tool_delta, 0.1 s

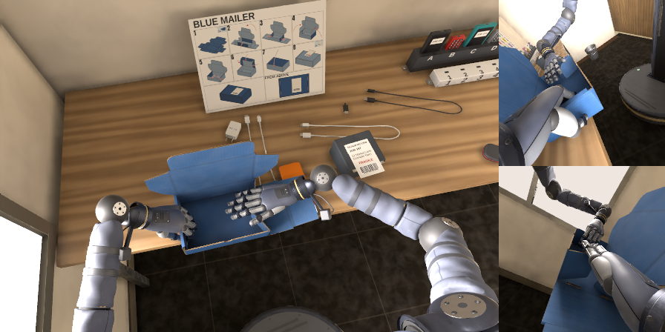R 22 967 312, -43 86 -27, -88 -47 -11, 29, tips 56 104 74, 27 143 97, 4 154 102, -17 145 98, -40 122 86. L -197 943 254, 11 99 -9, -98 9 -18, 3, tips 17 -45 120, 22 -63 124, 5 -63 123, -12 -63 120, -27 -67 109. Base. Camera 1777, -1 89 45, 100 1 0

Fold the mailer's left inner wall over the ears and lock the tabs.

R500498503501501501501t503498501i500500500m500499501r500500500l500500501 L501499498502508501497t502474485i498521492m500507498r500501500l500501501 B500500500
